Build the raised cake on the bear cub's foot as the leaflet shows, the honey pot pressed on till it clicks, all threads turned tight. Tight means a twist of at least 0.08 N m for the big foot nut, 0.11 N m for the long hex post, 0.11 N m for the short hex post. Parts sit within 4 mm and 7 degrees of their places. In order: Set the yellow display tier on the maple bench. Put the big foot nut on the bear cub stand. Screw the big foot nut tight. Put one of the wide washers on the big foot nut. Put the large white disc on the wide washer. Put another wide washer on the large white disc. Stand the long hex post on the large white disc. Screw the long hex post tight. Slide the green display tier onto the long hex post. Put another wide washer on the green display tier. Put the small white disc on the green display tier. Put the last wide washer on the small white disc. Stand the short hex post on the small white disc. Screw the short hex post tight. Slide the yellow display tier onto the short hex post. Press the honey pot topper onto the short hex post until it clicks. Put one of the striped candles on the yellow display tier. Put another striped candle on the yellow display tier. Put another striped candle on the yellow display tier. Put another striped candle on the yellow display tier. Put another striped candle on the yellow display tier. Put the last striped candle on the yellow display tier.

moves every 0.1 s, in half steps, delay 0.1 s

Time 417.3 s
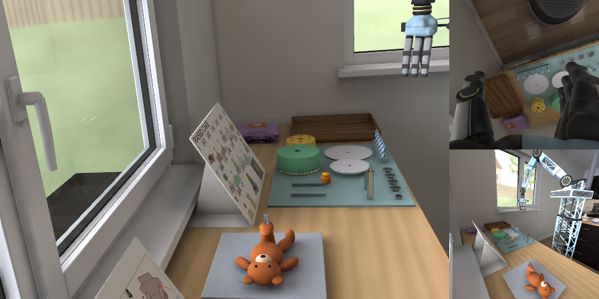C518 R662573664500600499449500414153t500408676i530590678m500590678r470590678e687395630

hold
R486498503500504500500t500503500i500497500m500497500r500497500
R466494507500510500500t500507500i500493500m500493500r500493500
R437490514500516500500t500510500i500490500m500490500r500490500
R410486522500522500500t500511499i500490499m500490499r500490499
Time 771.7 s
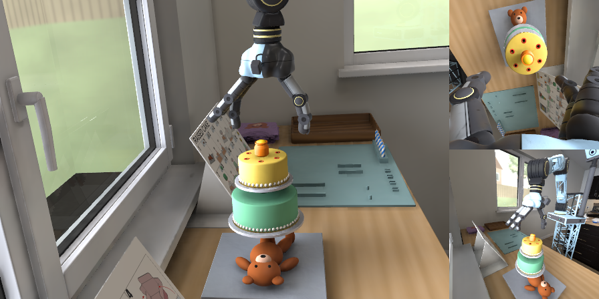C518 R520569514496600501407496537128t500422676i530623659m500573678r470625657e632458529

R571532584t500506500m500489500
R570532587502496499500t500507500m500489500
R570534587502496499500t500508499m500489500
R570532587500496500500t500508499m500489500
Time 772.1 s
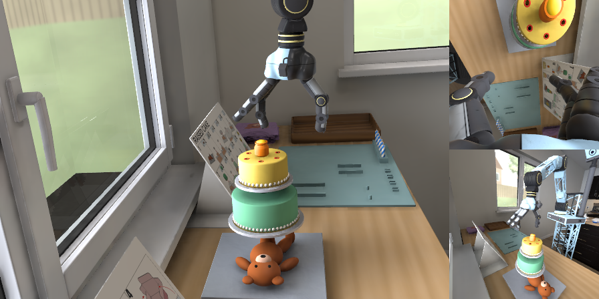C518 R534576531495600501406495534108t500429677i530623659m500560678r470625657e640450537

R570532587500496500500t500508499m500488500
R570532587t500509500m500488500
R569534585502498499500t500509500m500488500
R570534587502496499500t500510500m500488500
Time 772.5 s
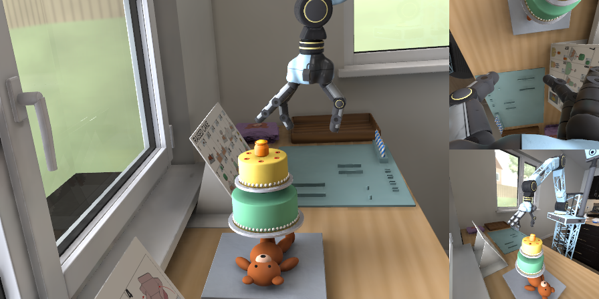C518 R549583549495600501405495532085t500438676i530623659m500546678r470625657e647445545

R572532586t500510500m500488500
R572532586500496500500t500510500m500488500
R569532585t500510500m500488500
R570534587503496501500t500511500m500488500
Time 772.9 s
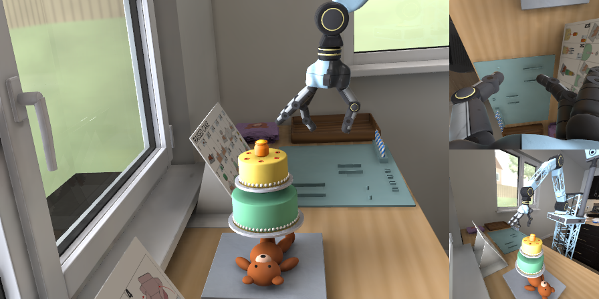C518 R563590567494600501405494529060t500449676i530623659m500532678r470625657e653443554

R570534587t500511500m500494500
R570532587500496500500t500512500m500494500
R570532587500496500500t500512500m500496500
R570534587t500512500
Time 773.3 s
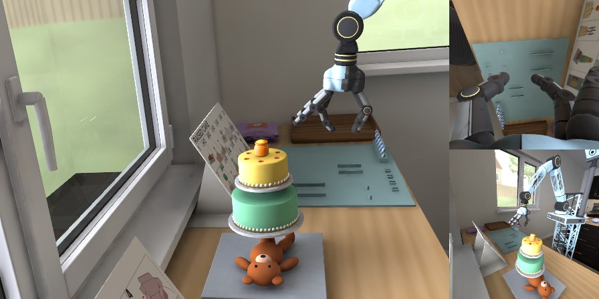C518 R578597585493600501404493526039t500461676i530623659m500523678r470625657e657442563

R571532584502496499500t500512500
R571532584t500502499m500498499
R572534586501496502500t500505498i500500499m500490496r500497503
R570534587t500502500i500502498m500500499r500499500
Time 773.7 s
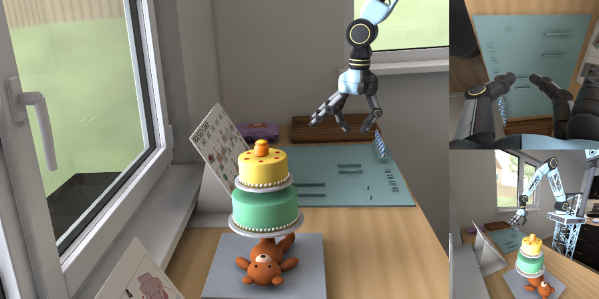C518 R592604602493600501403493524026t500471676i530623659m500520678r470625657e661442573

R570534587500496500500t500504501m500502501
R570532587502496499500t500503501r500501499
R572534586t500504500
R572532586501498502500t500507498i500501499m500490497r500503497
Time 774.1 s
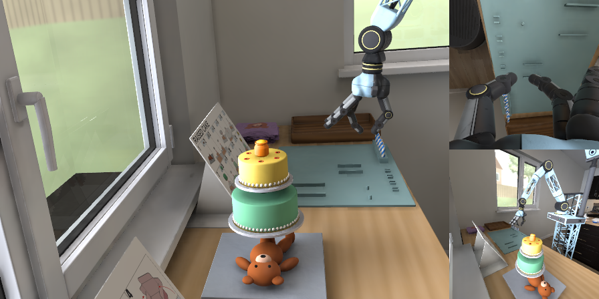C518 R606611620493600501403492521022t500474676i530622660m500520678r470621661e665445586

R572534586501496502500t500502500i500504496m500501500r500504496
R570534587
R569536583502496499500
R556540566
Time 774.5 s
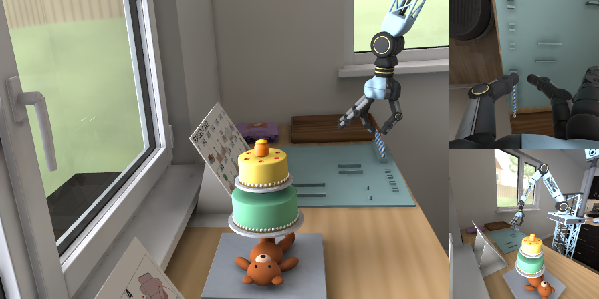C518 R621618638491600501402491519019t500477676i530622660m500519678r470621660e672449601

R536544542m500501500
R514536520
R504518505
hold
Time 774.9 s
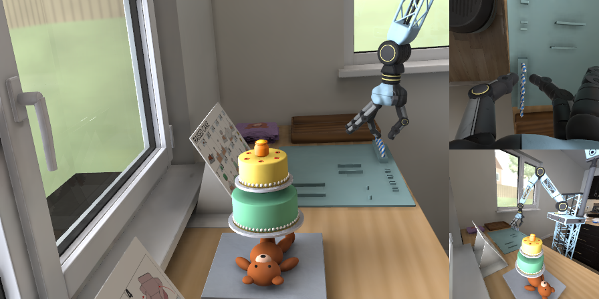C518 R627626646492600501402492518021t500477676i530622660m500521678r470621660e672454608

hold
hold
hold
hold
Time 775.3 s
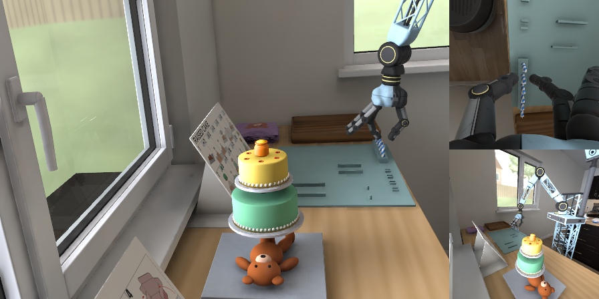C518 R627626646492600502402492518021t500477676i530622660m500521678r470621660e672454608

hold
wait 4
R497518497
R494536496
R496546495
